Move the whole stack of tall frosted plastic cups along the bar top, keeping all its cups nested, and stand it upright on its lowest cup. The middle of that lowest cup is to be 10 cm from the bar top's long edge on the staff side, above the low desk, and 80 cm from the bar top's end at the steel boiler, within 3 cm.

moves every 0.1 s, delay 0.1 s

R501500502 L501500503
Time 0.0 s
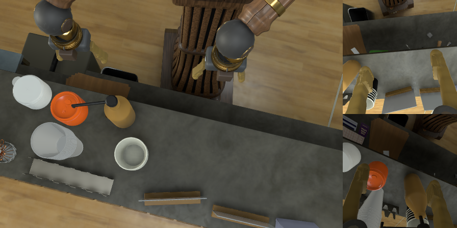C579 R441705324501600500600499493100e473606384 L529699310501600500600499493100e580615365

R498499501499499500500
R496499500498498500500
R491500497495496499500
R486501494492494498500
R480503490488491497500
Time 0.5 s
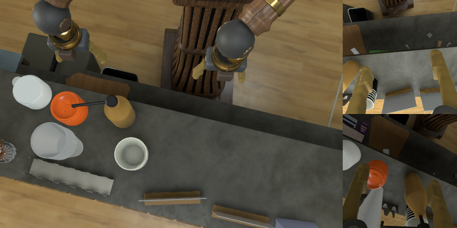C579 R439705323501600496600498497100e470606385 L529699310500600500600500493100e580615365

R474504486485489496500
R470505483482487495500
R469505482481485495500
R470506481480485495500
R471506480480485495500
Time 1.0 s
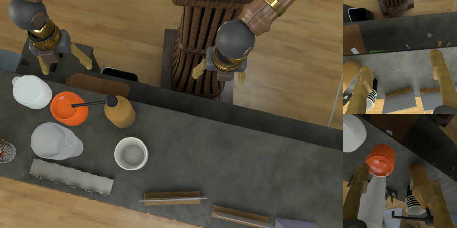C579 R428708316511596475598493516100e449610392 L529699310500600500600500493100e580615365

R472507479480485495500
R473507477480485494500
R475507477480485494500
R476508476481485494500
R478509476481485494500
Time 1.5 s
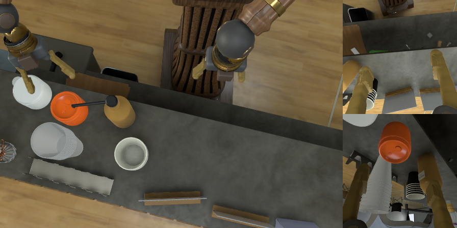C579 R418711306526585454592492538100e425625398 L529699310500600500600500493100e580615365

R481510476481485493500
R483510475481485493500
R485511474481485492500
R487513472481485492500
R491515469482485491500
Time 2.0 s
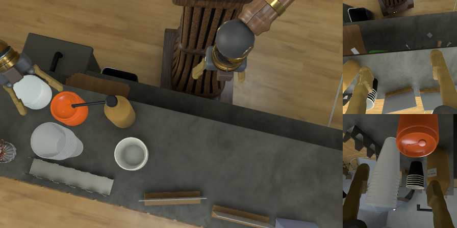C579 R412716294546568443581495559100e410649397 L529699310500600500600500493100e580615365

R496516469484486491500
R501516471486488492500
R506514476489490493500
R509511483491493495500
R509506491
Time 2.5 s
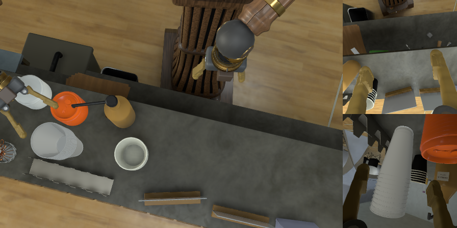C579 R410723282562553442569499572100e411666381 L529699310500600500600500493100e580615365

R506502497497498498500
hold
R502498504
hold
hold
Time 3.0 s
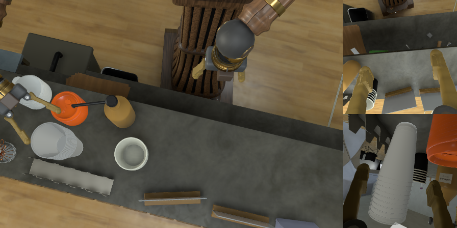C579 R412724280564550442567500574100e411669379 L529699310500600500600500493100e580615365

hold
hold
R501497506
hold
hold
R501497506
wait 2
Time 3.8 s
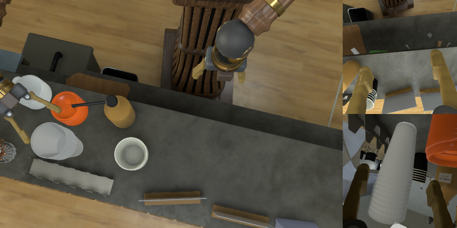C579 R412724280564550442568500574100e411668379 L529699310500600500600500493100e580615365

hold
R504498502
R507500498
R514503491499501500500
R519507486
R522509483498501498500
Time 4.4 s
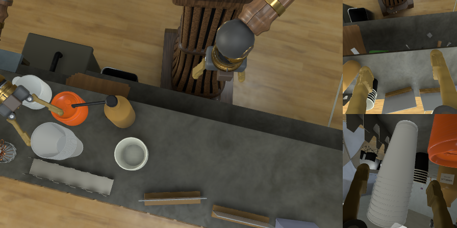C579 R415725277564549441568500574100e412669377 L529699310500600500600500493100e580615365

R523510482497501497500
R520510485496501496500
R518509488495501495500
R515508491494501494500
R513507494493501493500
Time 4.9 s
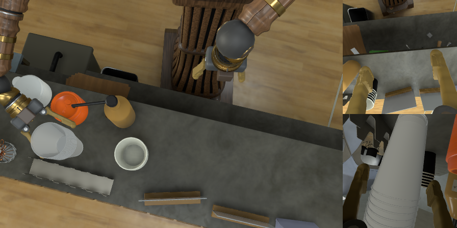C579 R422730269567542438568500573100e415674371 L529699310500600500600500493100e580615365

R510506497492501492500
R507504500491500491500
R505502502492500492500
hold
R503499504497501497500
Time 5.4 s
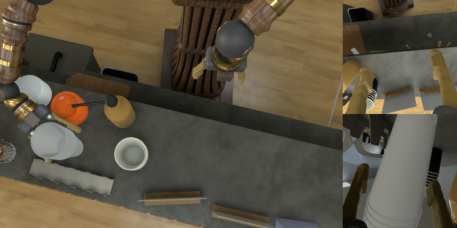C579 R425732267570528435568500573100e417683369 L529699310500600500600500493100e580615365

hold
hold
R502498505500500500478
hold
hold
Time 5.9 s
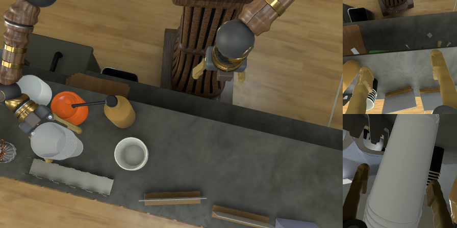C579 R425732267571526434568500573088e417684368 L529699310500600500600500493100e580615365

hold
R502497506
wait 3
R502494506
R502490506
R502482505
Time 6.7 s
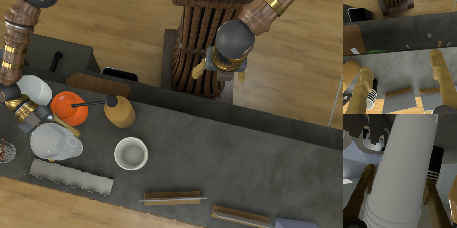C579 R425732267571526434568500573081e417683368 L529699310500600500600500493100e580615365

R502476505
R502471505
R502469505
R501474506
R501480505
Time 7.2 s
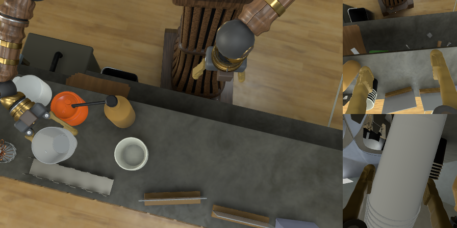C579 R425723267571526434568500573083e415677371 L529699310500600500600500493100e580615365

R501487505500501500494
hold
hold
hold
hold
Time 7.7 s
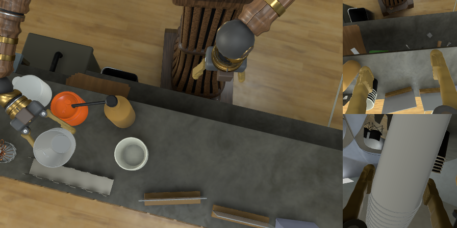C579 R425720267571526434568500573084e414675372 L529699310500600500600500493100e580615365

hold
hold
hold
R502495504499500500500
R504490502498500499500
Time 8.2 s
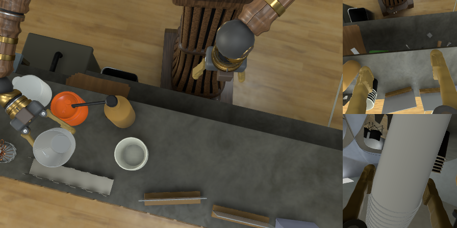C579 R425719267571526434568500573082e414675372 L529699310500600500600500493100e580615365

R507481500496500496500
R510471497494500494500
R516461494492500492500
R522453492491500490500
R530448489491500490500
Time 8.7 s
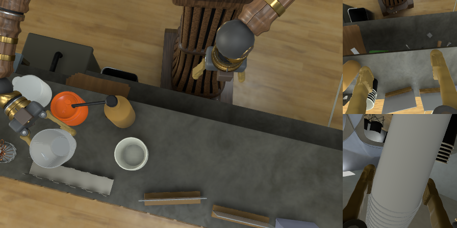C579 R429709264573514433568501573082e414674372 L529699310500600500600500493100e580615365

R537448488492501491500
R544450488493501493500
R549454488495501495500
R552459489497501496500
R555463490
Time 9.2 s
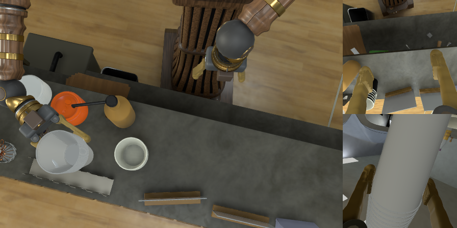C579 R445690257573501431569501573082e415668373 L529699310501600500600499493100e580615365

R558468491499501498500
R560471492499501499500
R562474494499502499500
R563478496499503500500
R565482499500504500500
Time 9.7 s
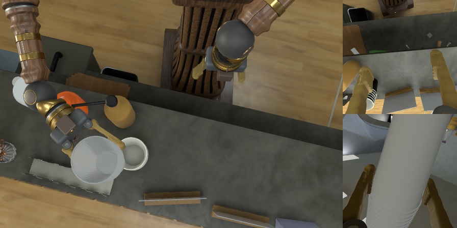C579 R469679253571499430570500571082e418663370 L529699310501600500600500493100e580615365

R566487502500505500500
R566494505500506500500
R567501509500506500500
R562508513501505499500
R554513516501504499500
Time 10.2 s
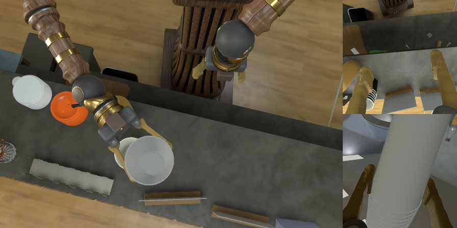C579 R495677254566500425575501566082e420671365 L529699310500600500600500493100e580615365

R546516518500504499500
R543523520499505499500
R541531522499506499500
R537541522499506499500
R531549520500505499500
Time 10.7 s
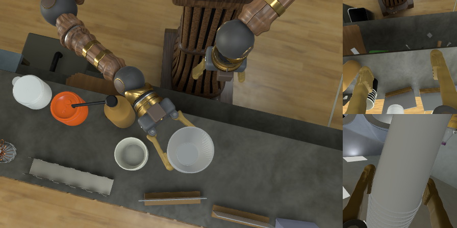C579 R513689261561499420580501561082e428703361 L529699310500600500600500493100e580615365

R525556518500504499500
R520560515500503499500e531555508
R515559513e529548511
R511556510
R507549508500501500500
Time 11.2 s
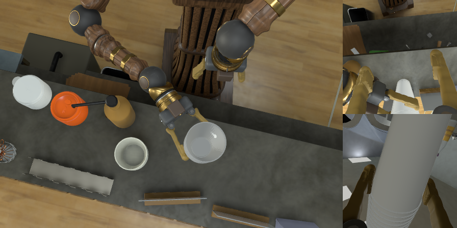C579 R520709265558499419581500558082e437726367 L529699310500600500600500493100e580615365

R504542506
R503533504
R502527503
R502521503
R501517503
